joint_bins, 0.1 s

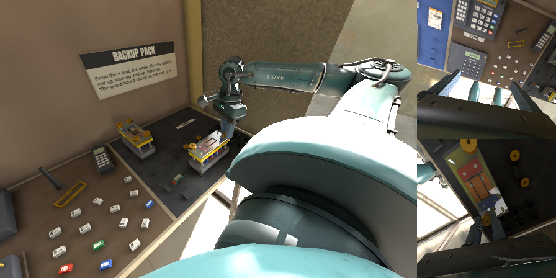R joints 61 103 -59 119 -84 89 130, 303 -463 99, 0 0 -100, 93 -37 0, 21. L joints 126 25 -103 82 -58 97 -124, 467 105 283, 0 0 -100, 0 -100 0, 110. Torso joints 262. Base. Head -53 39. Camera 81 -68 439, 47 -62 -63, -80 -61 0

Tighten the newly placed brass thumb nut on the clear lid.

126 128 130 128 128 127 164 72 128 128 128 128 128 128 128 255 128 128 128 128 128 128
